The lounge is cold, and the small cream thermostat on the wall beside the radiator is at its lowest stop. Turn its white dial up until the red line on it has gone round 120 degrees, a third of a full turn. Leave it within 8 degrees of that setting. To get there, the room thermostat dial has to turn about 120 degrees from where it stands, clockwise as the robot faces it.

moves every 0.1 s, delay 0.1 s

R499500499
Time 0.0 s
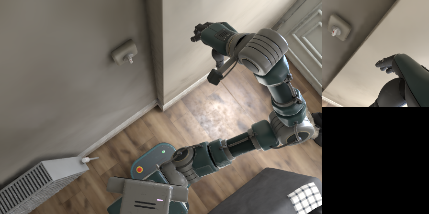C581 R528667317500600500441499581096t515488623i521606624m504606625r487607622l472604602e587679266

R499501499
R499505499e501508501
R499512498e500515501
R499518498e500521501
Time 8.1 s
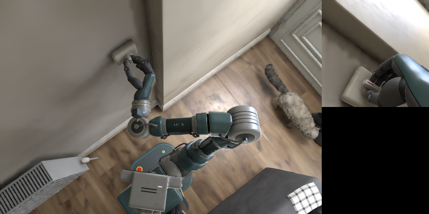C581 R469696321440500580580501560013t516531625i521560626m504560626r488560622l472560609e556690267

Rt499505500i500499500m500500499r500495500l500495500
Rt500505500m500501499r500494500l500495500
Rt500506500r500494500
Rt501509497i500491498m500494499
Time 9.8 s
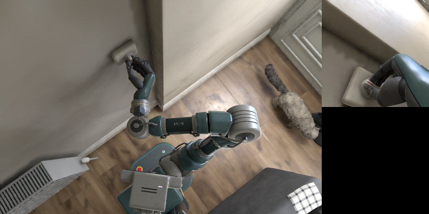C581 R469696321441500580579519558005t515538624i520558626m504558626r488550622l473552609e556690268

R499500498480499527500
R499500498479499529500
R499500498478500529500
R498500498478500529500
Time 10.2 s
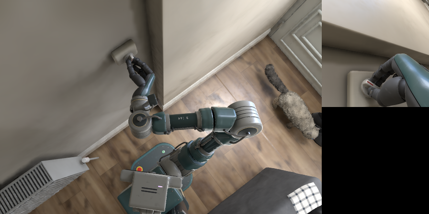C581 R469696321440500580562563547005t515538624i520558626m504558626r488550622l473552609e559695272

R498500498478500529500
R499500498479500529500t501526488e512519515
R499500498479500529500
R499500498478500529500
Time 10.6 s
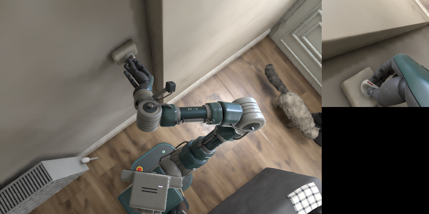C581 R469696321441500581528594521005t515538624i520558626m504558626r488550622l473552609e563701277

R498500497478500529500
R498500497479500529500
R498500497479499529500
R498500497482499525500
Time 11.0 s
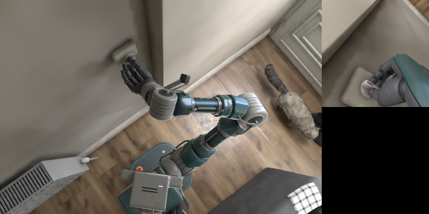C581 R469696321441500581486598489005t515537624i520557626m504558626r488550622l473552609e568710281

R498500497485500521500
R498499497489500516500
R498499497492500511500
R498499497496500506500
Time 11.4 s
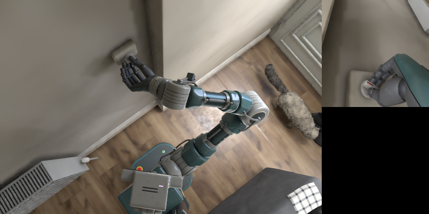C581 R469696321441501580461587471005t515537624i520557626m504557626r488550622l473552609e571715283

hold
hold
R499500496t500520492i500486495m500493497
R499500495t500507498i500495499m500498499
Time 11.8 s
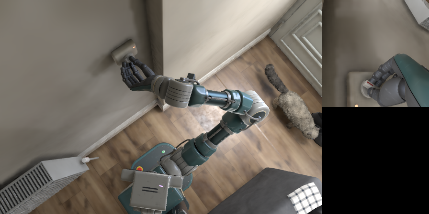C581 R469696321441501581456584467005t515537624i520557626m504557626r488550622l473552609e572717284

R500499495t500499500i500501500m500501500r500501500
R501499494i499502500m500502500r500502500l500502500
R503499491t499499500i499502500m500502500r500503500l500503500
R506500489t499499499i500503500m500503500r500503500l500504500
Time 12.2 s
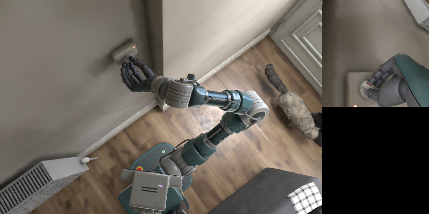C581 R469696320440501580456584467009t516534625i521558626m504558626r488551622l473553609e572717284

R510500486t500496499i500506500m500505500r500507500l500506500
R513500483t500491500i500510500m500510500r500513500l498514500
R516499478t500486500i500514499m500513499r500516500l499515501
R517499476t500484500i501515499m500514499r500517500l500518500
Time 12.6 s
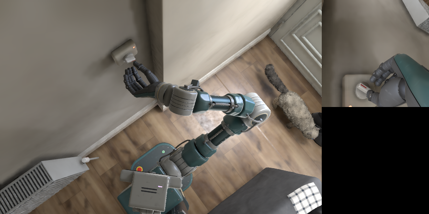C581 R474696314441500580457584467023t515528624i520566626m504566626r488561622l472564609e576720282

R515500477m500511500l501514500
R513500480r500510500l501510499
R510499485r500506500
R507499489l500502500e502507502
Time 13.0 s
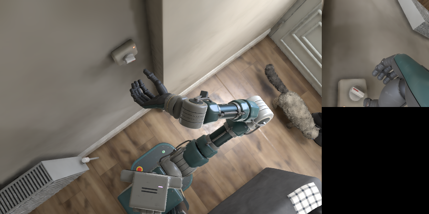C581 R481696305440500580456584468049t515515624i521579625m504579625r488577622l473581609e579723280

R503500492
R502500495
hold
hold
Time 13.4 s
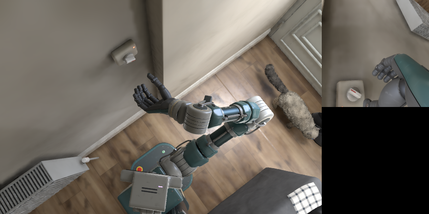C581 R482696303440500580457584468050t515514624i521579625m504580625r488579622l472582609e579724281

hold
hold
hold
hold
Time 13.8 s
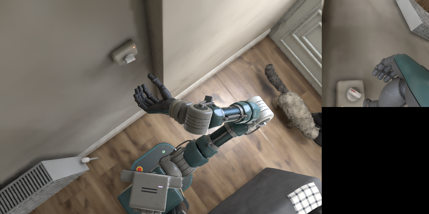C581 R482696303440500580457584468050t515514624i521579625m504580625r488579622l472582609e579724281

hold
hold
hold
hold
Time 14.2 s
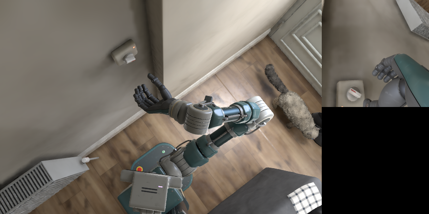C581 R482696303441500580457584468050t515514624i521579625m504580625r488579622l472582609e579724281

done
